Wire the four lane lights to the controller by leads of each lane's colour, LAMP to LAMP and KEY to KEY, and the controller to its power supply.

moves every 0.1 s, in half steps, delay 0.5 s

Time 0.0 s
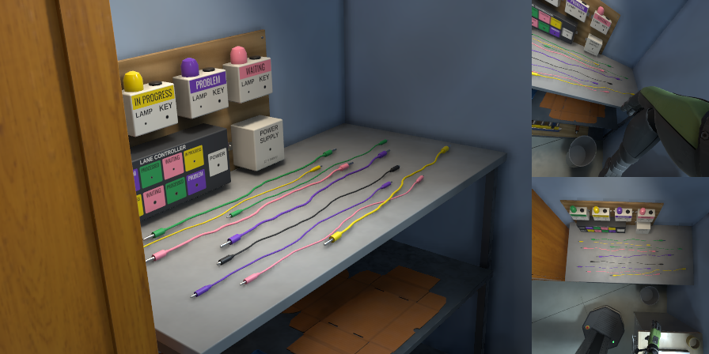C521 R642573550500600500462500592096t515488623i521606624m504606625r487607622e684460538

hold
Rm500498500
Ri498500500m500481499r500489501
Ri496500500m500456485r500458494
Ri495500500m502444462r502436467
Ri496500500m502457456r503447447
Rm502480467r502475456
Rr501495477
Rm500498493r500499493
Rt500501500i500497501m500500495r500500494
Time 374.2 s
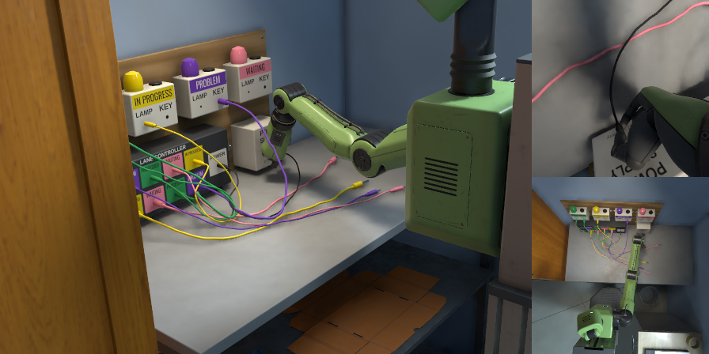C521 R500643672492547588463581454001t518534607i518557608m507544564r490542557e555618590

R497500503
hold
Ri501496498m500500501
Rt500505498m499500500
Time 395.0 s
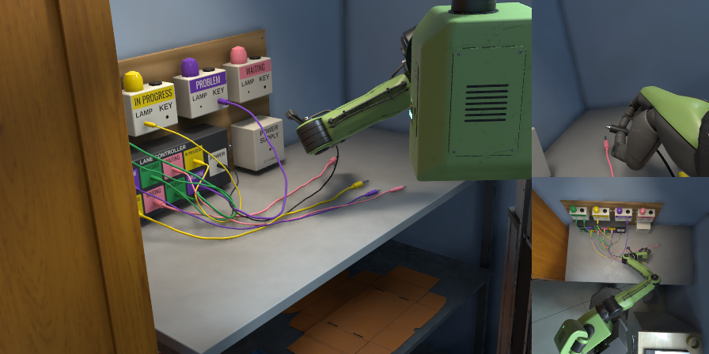C521 R533628653482561577581464547001t517535606i519556608m506545563r490543556e587581608

B500500489
B500500471
R503500500 B500500455
B500500449
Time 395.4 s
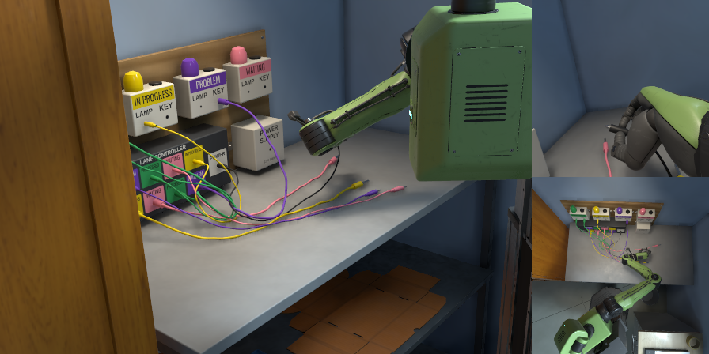C521 R534628652482560578580463547001t518534606i519556608m506545563r490543556e588580609

B500500457
B500500473
hold
R496498498
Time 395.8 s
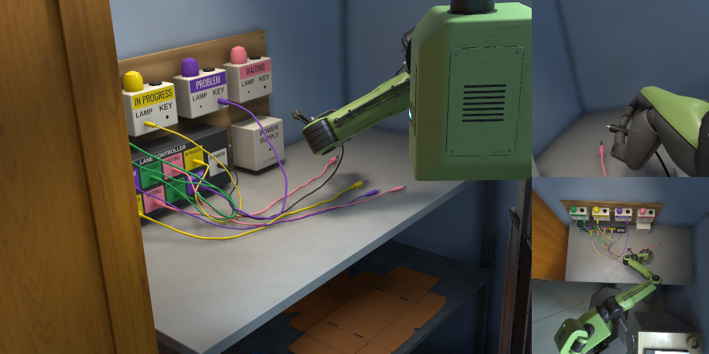C521 R539628654485560578582463544001t518534606i519556608m506544565r490542557e592580609

hold
hold
hold
hold
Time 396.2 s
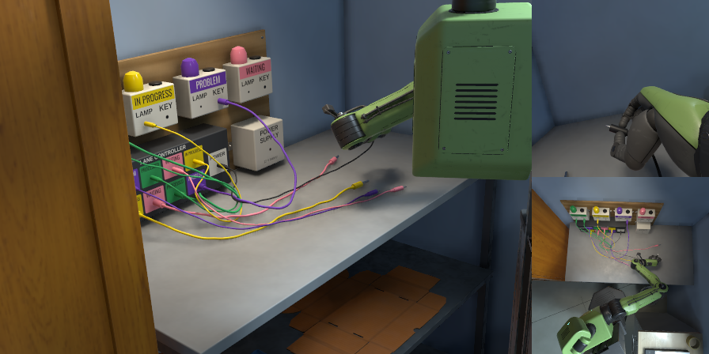C521 R561628659494560580587464534001t518534606i519556608m506544565r490542557e607580607

hold
R474508506490498503500
R448516512480498507500
R426522518472494508500i500496498r500500501
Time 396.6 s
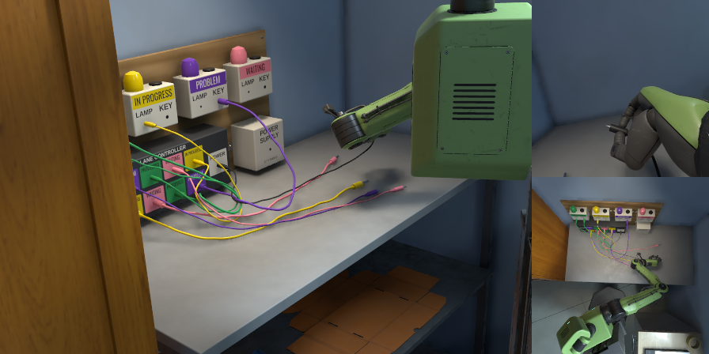C521 R560628658494560580587463534001t518534606i519556608m506544565r490542557e607580607

R410526521469490510500t500505498i501495498
R394528523468484511500t500506497m500501499r500500499
R384530524466480513500i501494497
R383532522471476512500t501507496i501493496m500501498r500501498
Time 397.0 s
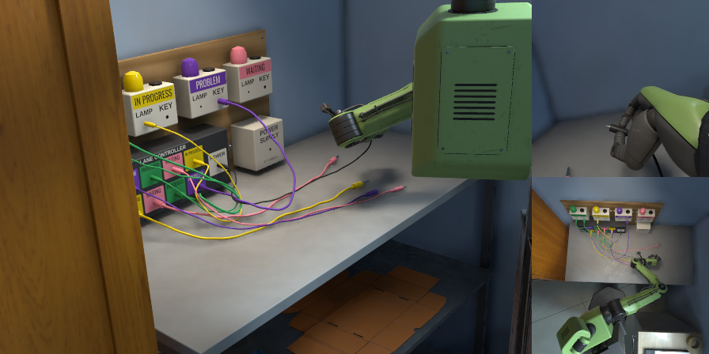C521 R558628659493562578587465535001t518534606i519556608m506544565r490542557e606582607

R387530521475472511500t501508496i501492496
R399526520481472511500
R409524516486474509500
R427520512490476506500i501493496
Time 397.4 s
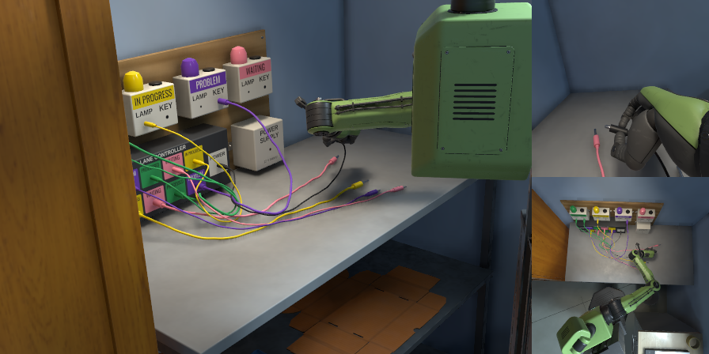C521 R537635663483579559585482549001t518534606i519556608m506545564r490542557e596595603

R445514509494482505500
R468508506498490504500
Rt501506497i501494497
Rt500504498i500496498
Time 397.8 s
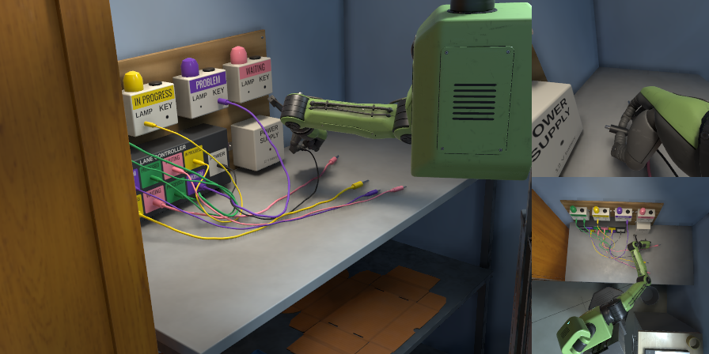C521 R513641667467586540575498566001t518534606i519556608m506545563r490543556e578604599

R502500499500500500500t500503499i500497499m500499501r500500501
R500500500r500499501
R497500505499500498500i501496498m500499502r500499502
R494500508496502498500
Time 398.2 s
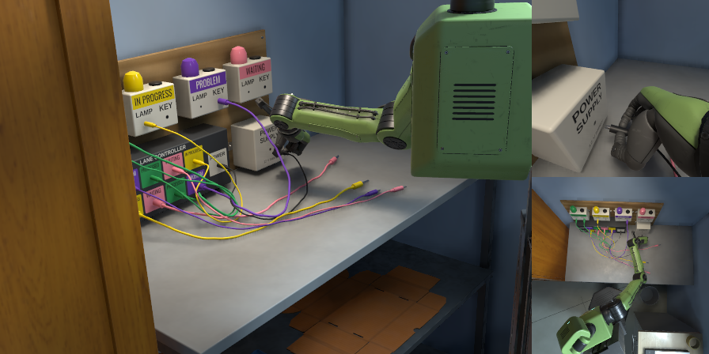C521 R503644668461586532568503574001t518534606i519556608m506545563r490543556e570605597

R492500509495502497500
R492500509495502497500
R492498509496500498500
R494498508496500498500
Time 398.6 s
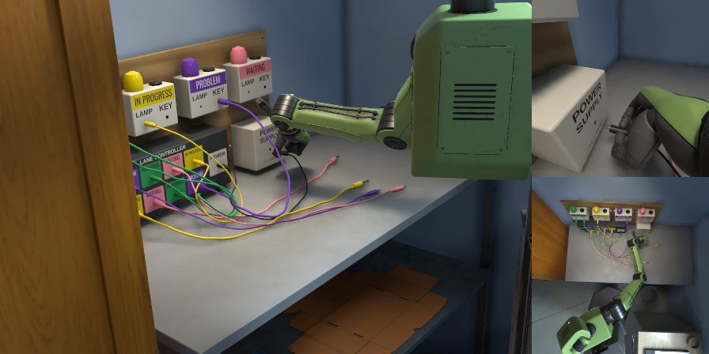C521 R503644668461586532568503574001t517534606i518556608m506544563r490543556e570605597

R495500507497500500500
R495500507
R495500504
R495498504498500501500
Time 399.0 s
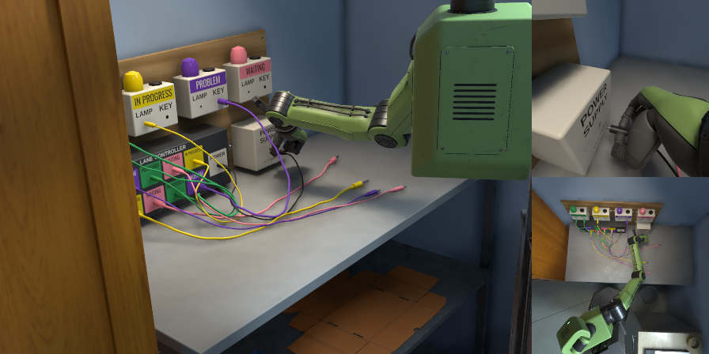C521 R502644670463588529568505573001t517534607i519556608m506544565r490542558e565604597

hold
hold
Rt501504498
hold
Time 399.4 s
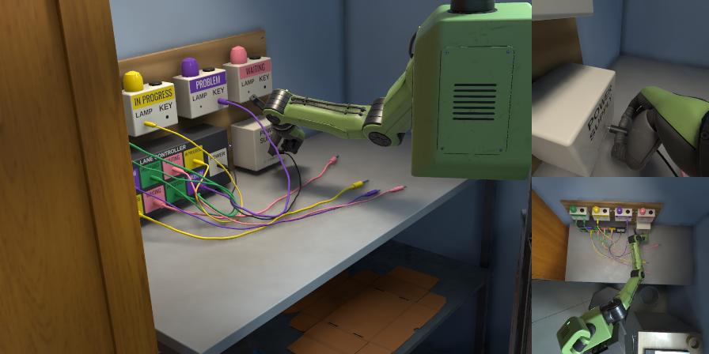C521 R501644672463589528568506573001t517534607i519556608m506544565r490542558e562603597

Ri500495497m500500501
Rt502508496i502492495
Rt502512494i502489493m500501500
R497500503m500501499r500500499
R494500505498500501500t502513494i501487493m500501498
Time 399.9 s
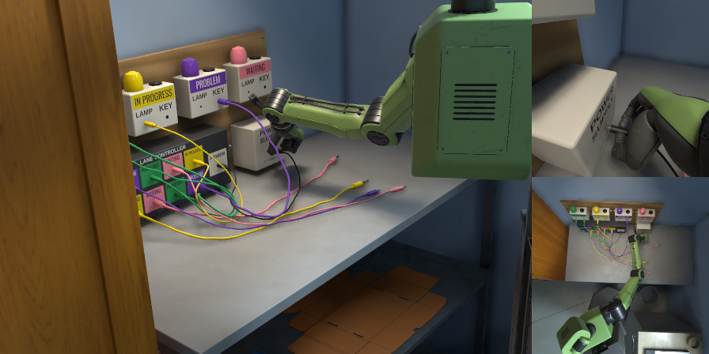C521 R500644672463589527569507573001t517534606i519556608m506544565r490542558e561603597

R491498502t502515492i499485490
R493498501t504517490i500483488r500501499
Rt505520488i503482487m500500499
Rt505522486i504480485
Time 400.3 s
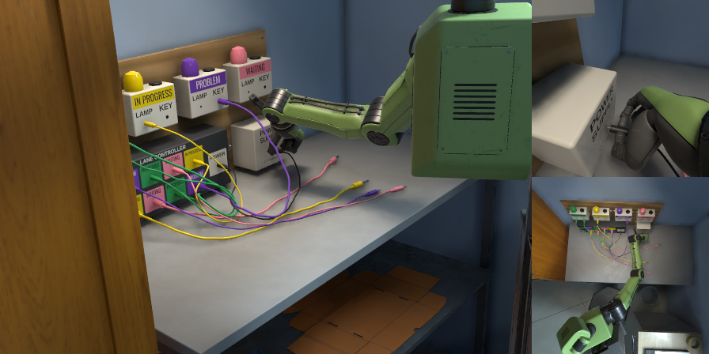C521 R500644672463589527569507572000t518535606i522556608m506545565r490542558e561603597

Rt506524484i505478483
R494498502498502501500
R493498504497504503500t506523485
R492498506496504501500
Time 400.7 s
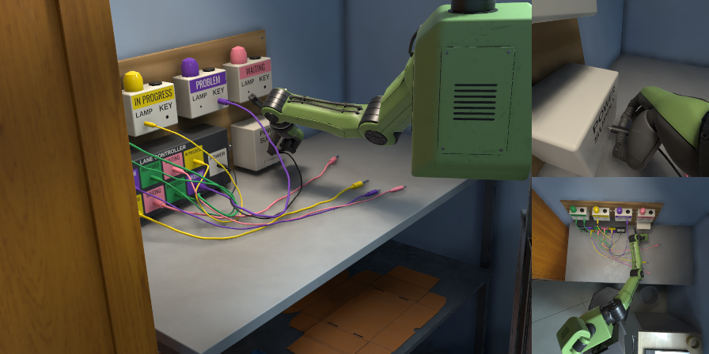C521 R500644673462589527569507572000t516535606i519555608m506545563r490543556e560602597

R492498506496504501500
R491498508497504503500
R489498509497502503500
R488496510
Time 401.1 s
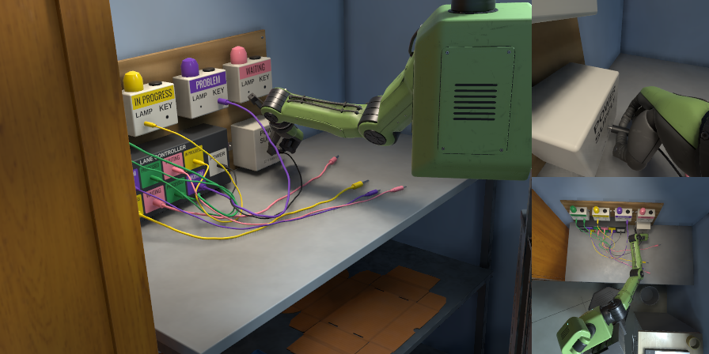C521 R499644673462589526569508572000t516536606i519556608m506545563r490543556e560602597

R486496512497500503500
R485498513
R485498513
R485498513
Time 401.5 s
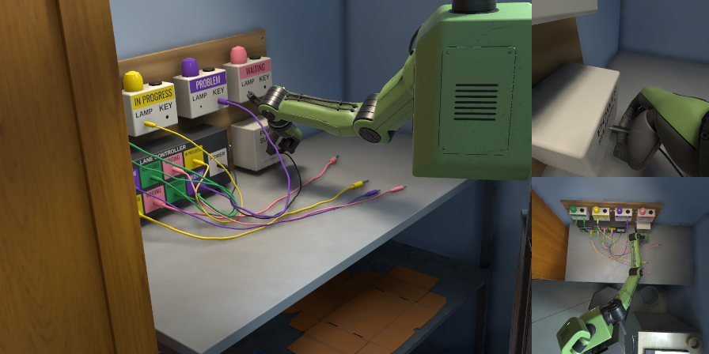C521 R499645673462589525571511569000t515536606i519555607m506545563r490543556e557601597

R486498512500500503500
hold
hold
Rt507517490i504483489
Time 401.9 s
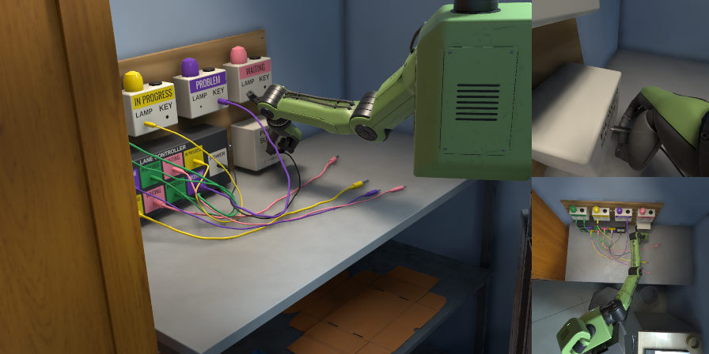C521 R498645674462589524572512568000t513536605i519556607m506545563r490543556e555600597

Rt502506497i501493497
Rt500499500i500501500
Rt501497500i500502500
Rt502495502i500502500
R498500501t501495502i500503500
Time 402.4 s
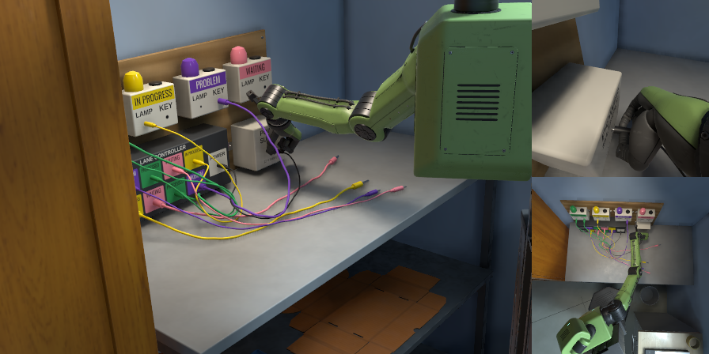C521 R498645674462589524572513568000t512537605i519556607m506545563r490543556e554600597

R501498502t503494501i499506500m500499505r500498504
Rt504498500i499507500m500498507r500499505
Rt504499500i499504500m500499508r500499505
Rt503501500i500501500m500500506r500499505
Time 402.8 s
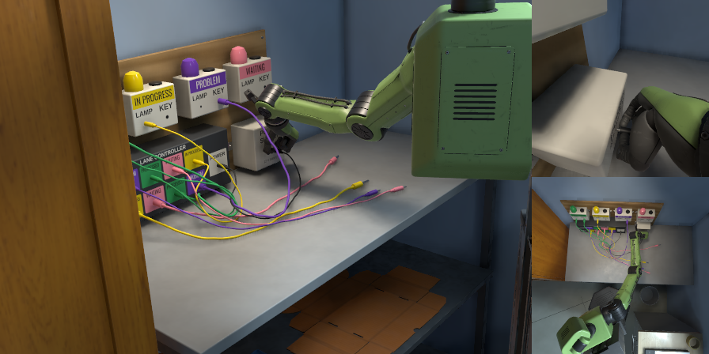C521 R496644675461589524571513569001t511535604i518558608m506545563r490543556e553599597

R503498497i500499500m500500505r500499505
R506500492502500499500t502500500m500500502r500499504
R513502487503500497500m500500502
R516500482500504494500
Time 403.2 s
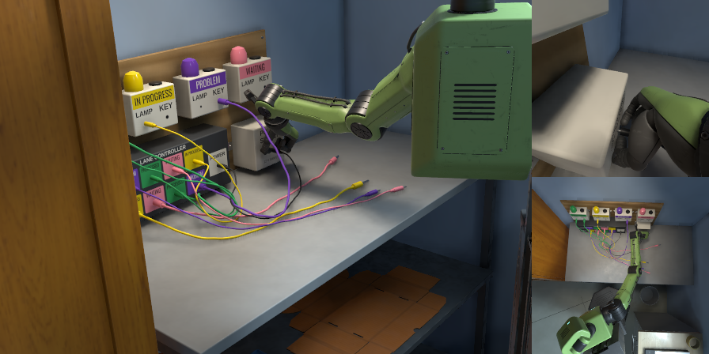C521 R496644675461589524571513569009t515529606i518564608m506544568r490542560e553599597

R519498479498508494500
R519498479496510495500
R517500480496510495500
R511500488497508497500
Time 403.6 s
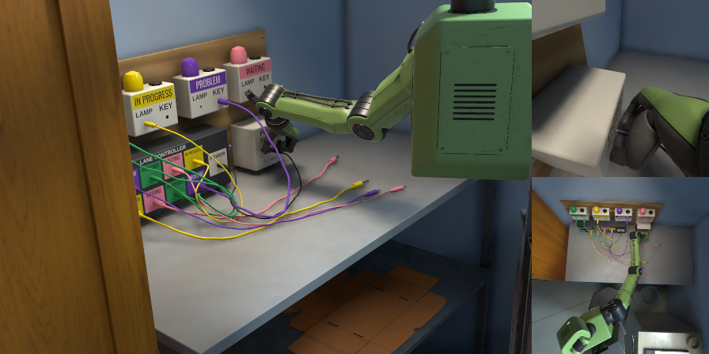C521 R497644674462589524572512569009t517530606i518564608m506543573r490541565e554599597

hold
hold
R499500498
Rt500504500i501496500
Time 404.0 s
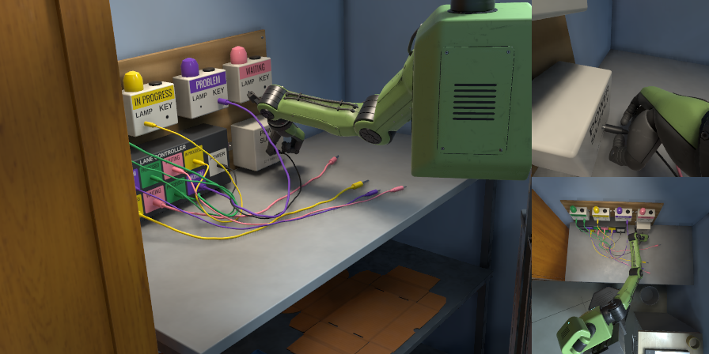C521 R501644671466591525575510565009t518530606i518564608m506543574r490541566e558601597

Ri501495500
Rt500504500
Ri500495500
Rt500502500i500495500
Ri500495500
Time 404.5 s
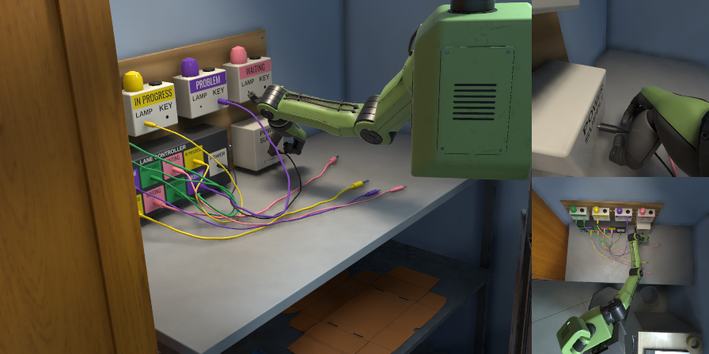C521 R502644669468591525578510562009t518530606i518564608m506543574r490541566e558602597

Rt500502500i501495500
Rt500503500i501495499
Ri500500499
Rt500499500i500499499
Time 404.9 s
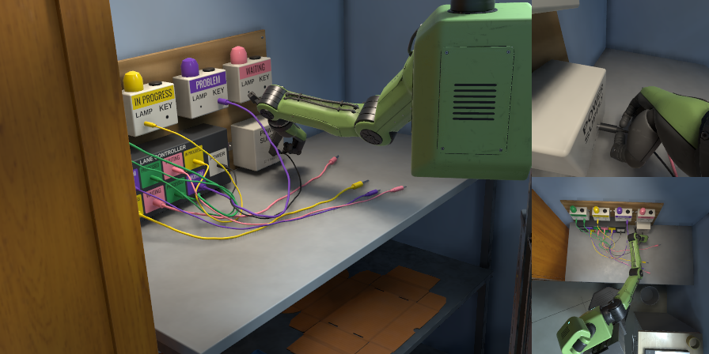C521 R502644669468591525578510562001t518534606i518558608m506544574r490541566e558602597

Rt501506496i501493496m500500499r500500499
Rt502512492i503486492m500500497r500500497
Rt502513492
Rm500500497r500500497
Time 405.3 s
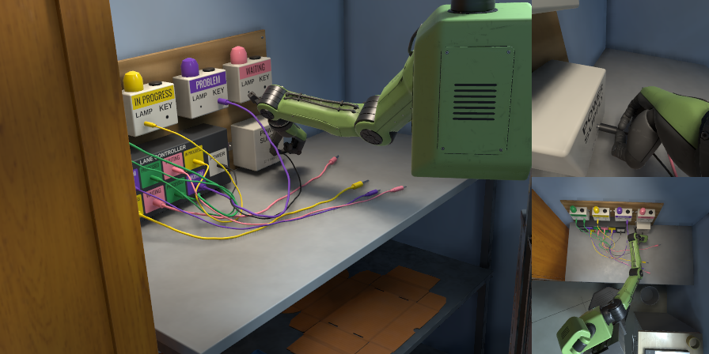C521 R503644669468591525578510562000t517536606i519554608m506544574r490541566e558602597

Rt502515490i503486490m500500497r500500497
Rt503517489i504485489m500500497
Rt503518488i504484488m500500497r500500497
Rm500500497r500500497
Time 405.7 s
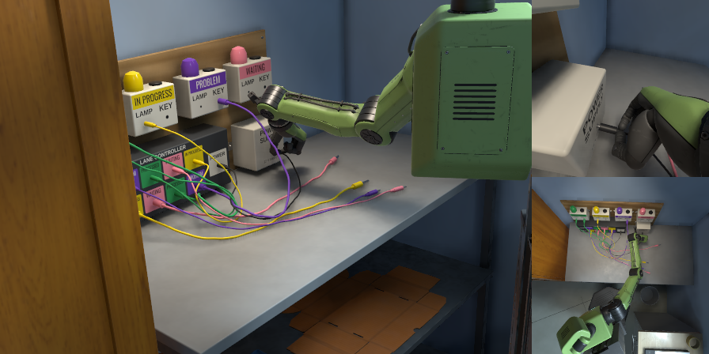C521 R502644669468591525578510562000t517536606i519554608m506544573r490541565e558602597

Rm500500497
R498498504m500500497r500501497
R495496507498500501500
R492496509m500501497
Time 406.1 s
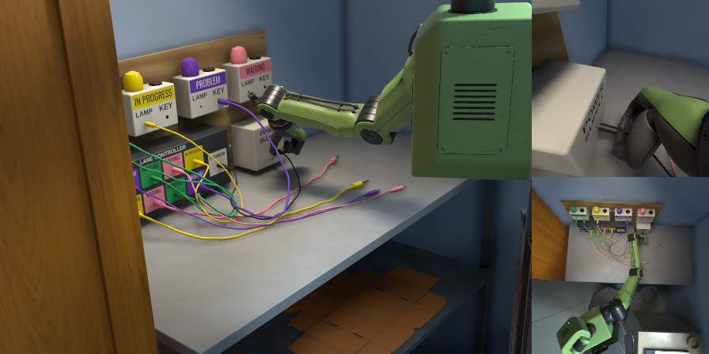C521 R502644669468591525577510562000t517536606i519553608m506544569r490541561e558602597

R491498511498500501500t503517489r499501499
R489500512497500503500
R487500513
R487498513
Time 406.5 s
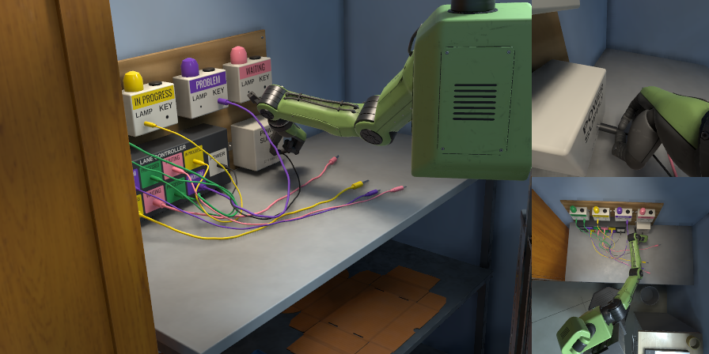C521 R502644669468591525577510562000t517536606i519554608m507544565r490541557e558602597

hold
hold
R497502503t503513493i503486491
R500504500502500499500t501504498i501495498
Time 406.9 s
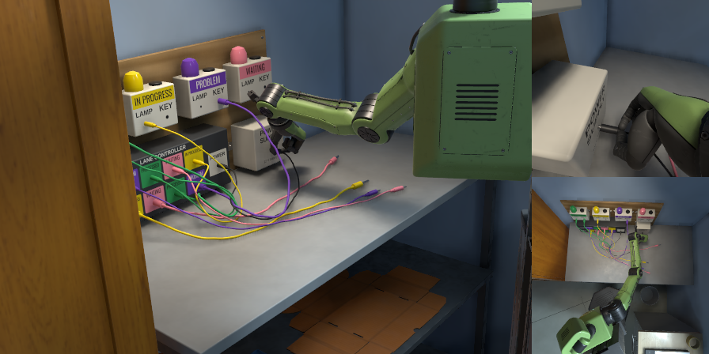C521 R502644670467591524578512562000t515537606i519554608m507545563r489542556e556601597

R502504499t500499500i500501500
R502502499t500498500i500502500
R506490495502500499500t500496500i500504500
R517478489503502495500t499495500i499505500
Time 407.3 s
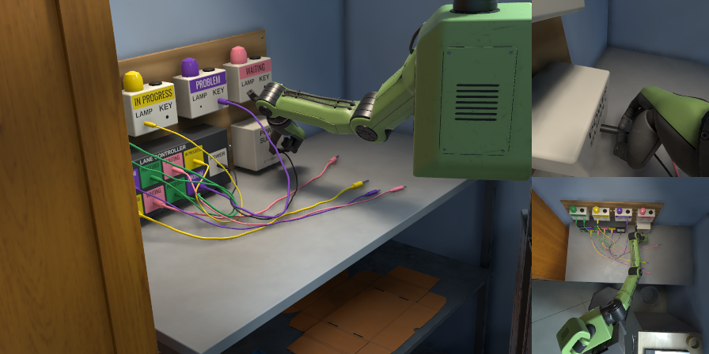C521 R501644670467591524578512562000t515537606i519554608m507545563r489543556e555600597

R526468481505504493500t500490500i498512499m500499505r500499504
R532468479506504492500t501494501m500498507r501497506
R529474478506504492500t502496501i499507500m500499509r501497507
R523480481505504493500r500499506
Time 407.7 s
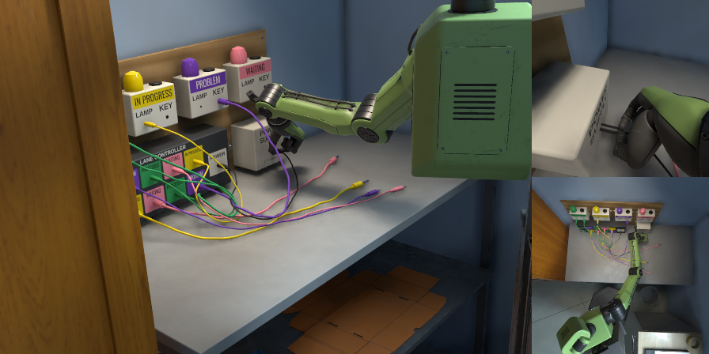C521 R501644670467591524577511562000t516536606i519555608m507545563r489543556e556601597

R511490488m500501504r500500504
R503496495m500500502r500501503
Rm500500502
R500500500
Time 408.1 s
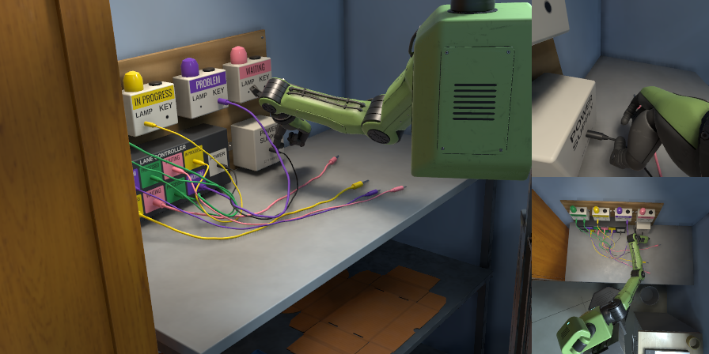C521 R507638667473592529579504561012t516527606i517567607m507543568r490540560e562602598

R502496499t500498500i500502500
R508470494502500496500
R518444487504500492500
R529434481506494485500
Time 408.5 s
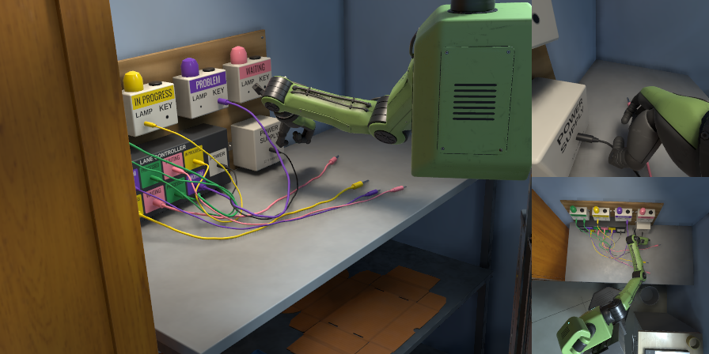C521 R510636664475592531580502560013t517527607i517568608m507543573r490540565e565602598

R536442478506484476500
R541456481506472466500
R546470483504462458500
R546476483504458452500
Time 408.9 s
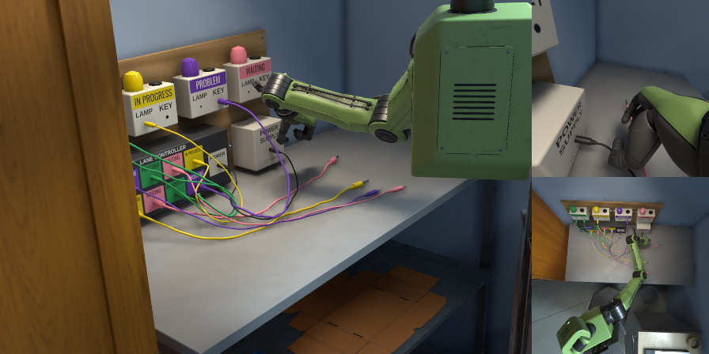C521 R511632664477592532580500559016t517525607i517569608m507543574r490540566e566602599

R543478482503458451500
R540478482502462449500
R540480482503462448500
R538480483505464446500
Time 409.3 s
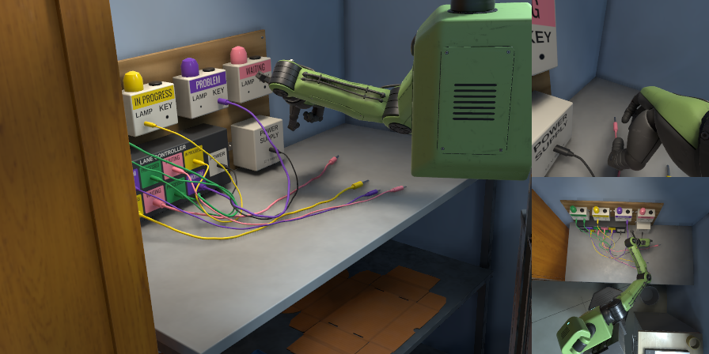C521 R519621660490594534569482570016t517525607i517569608m507543574r490540566e574598602

R538482483505466446500
R536492480502466446500
R532508479500466448500
R528538471496462451500
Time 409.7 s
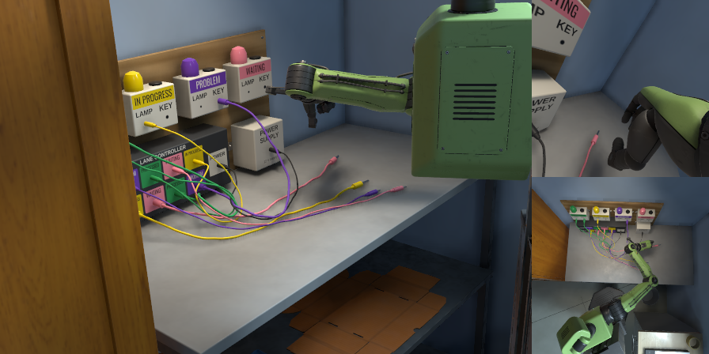C521 R529616656514592537534460585016t517525607i517569608m507543574r490540566e586592606

R529570463487460456500
R529594457479460463500
R528602456476460468500
R526596457474464475500
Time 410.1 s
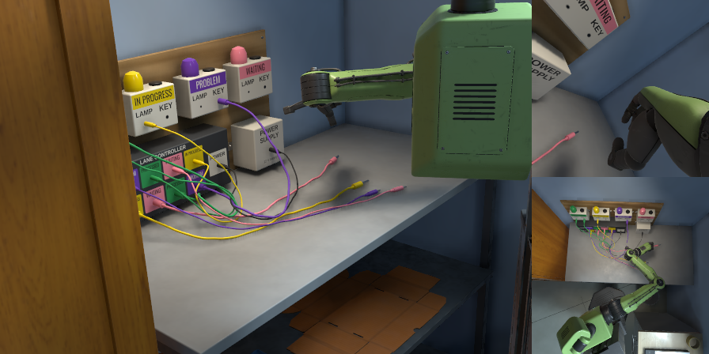C521 R537613653535582546498452588016t517525607i517569608m507543574r490540566e595582610

R523586459475468479500
R520570468477476482500
R513552476483482486500
R507530486489490493500
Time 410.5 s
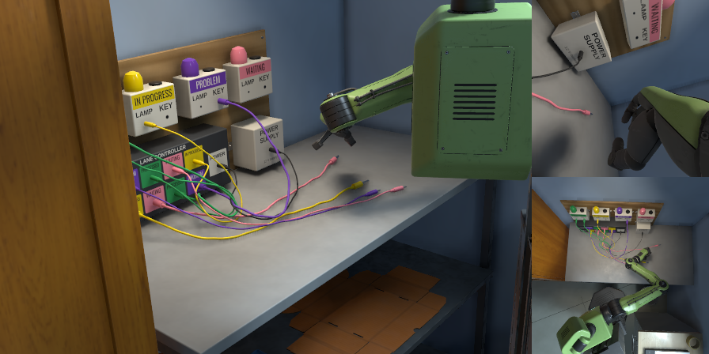C521 R545628645547571552455469583016t517525607i517569608m507543574r490540566e603576610

R502512493
hold
hold
R498502501499504498500t500501500i500499500
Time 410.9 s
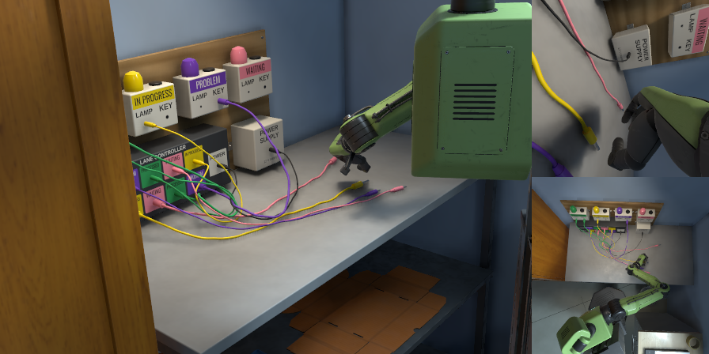C521 R550644638547573551434490575016t517525607i517569608m507543574r490540566e608575608

R497508500496508495500t500504499i500496499m500500499
R497522500493508495500t500502500i500498500m499500500
R499534498490504498500t500504498i500496498m500500499r500500499
R500534500491502502500t500499500i500501500m500500501r500499500
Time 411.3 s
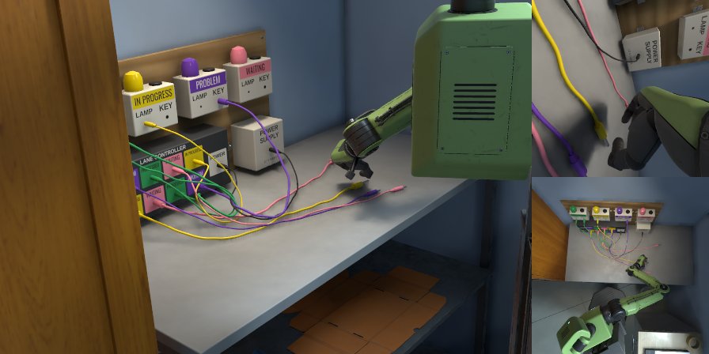C521 R551647637546573550432494573016t517525607i517569608m507543574r490540566e610576607

R500530500494500505500i500501500
R500522500495500507500i500501501r500500501
R502514499
R500508500498500501500
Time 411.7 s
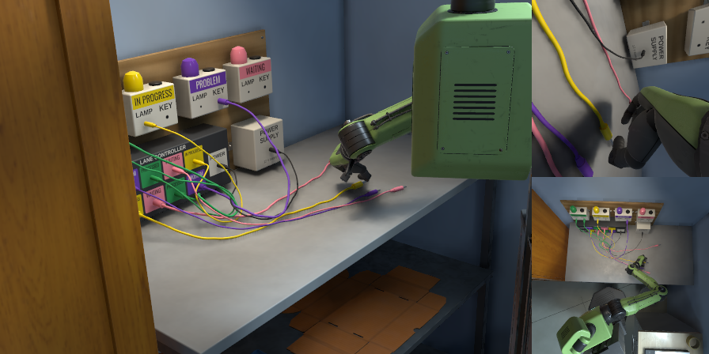C521 R551649636550573546435497576012t517528606i517567608m506543574r490540566e611584604

hold
R499500498
hold
hold
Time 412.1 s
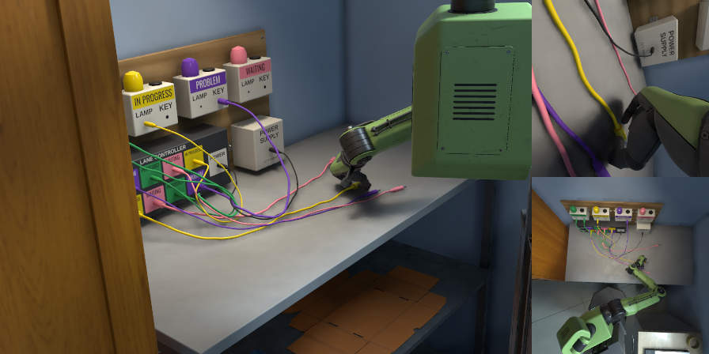C521 R550656636548577541435500576013t517527606i517567608m506543575r490540566e612589601

hold
Rt500505500i500495500
hold
Ri500495500
Ri501495500
Rt500501500i500495500
Rt501501500i501495500
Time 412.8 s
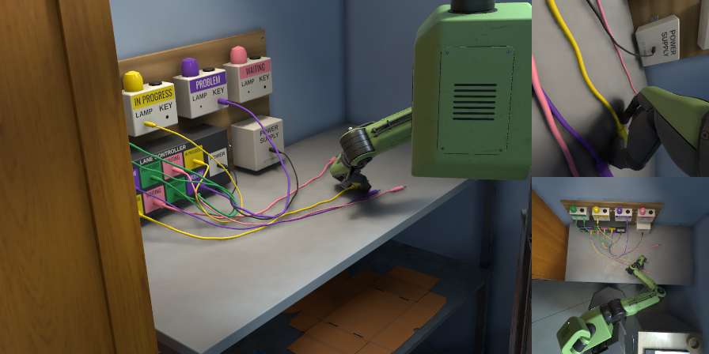C521 R550657636548578541435500576013t517527606i517567608m506543575r490540566e612590600

Rt500503500i500499500
Rt501504498i501495497m500500499r500500499
Rt501509495i502490494m500500497r500500497
Rt502511493i503487492
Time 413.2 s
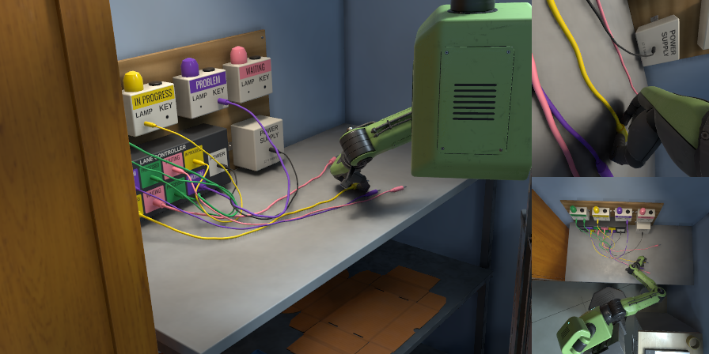C521 R550657636548578541435500576006t517531606i518562608m506543575r490540566e612590600

Rt501507496i502492495m500500497r500500497
Rt500506497i500492496m500500497r500500497
Rt500507497i497491495m500500497
Rt501506497i500492495m500500497r500500497
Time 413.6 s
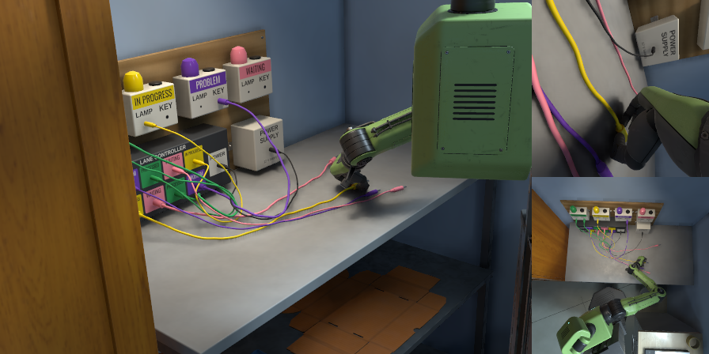C521 R550657636548578541435500576003t517533606i518559608m506543574r490540566e612589600

Rt501505497i501493496m500500497r500500497
Rm500500497
Rm500500497r500501497
Rm500500497
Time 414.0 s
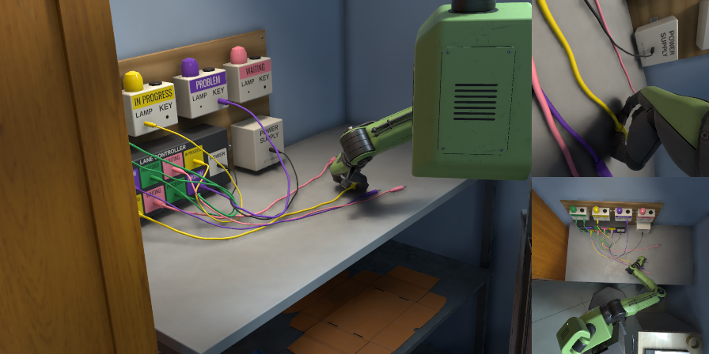C521 R550657636548578541435500576002t518534605i520559608m506543571r490540562e612589600

R500494500
R500486500503500500500m500501498r500501499
R500470500507500499500
R500452500512500498500
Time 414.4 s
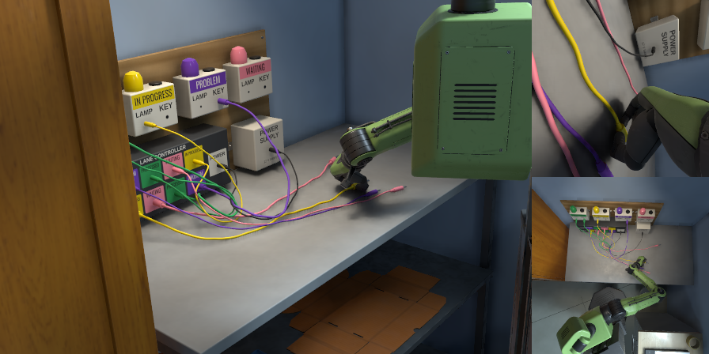C521 R550657636548578541435500576002t518533606i518559608m507544567r490540559e612590600

R486436493514492498500t499505497m500501499r500501499
R465426483513478497500
R442424468510462494500
R426426452506448492500
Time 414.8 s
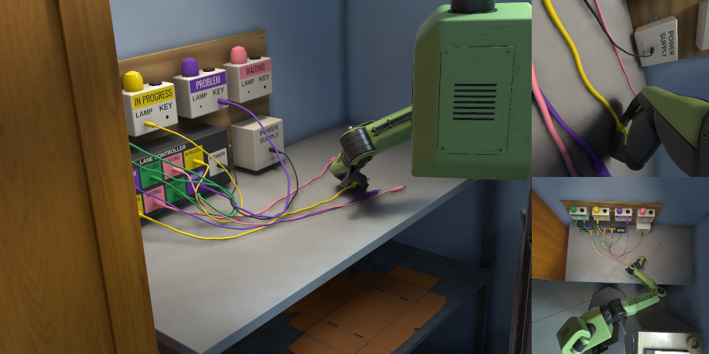C521 R550656636548577542435499576003t518533606i518559608m507544564r490542557e612588601

R418430443507440489500
R417432439507438486500
R419434440510440487500t500506496i502491495
R424436444509442489500t500508495i502489494e472468510
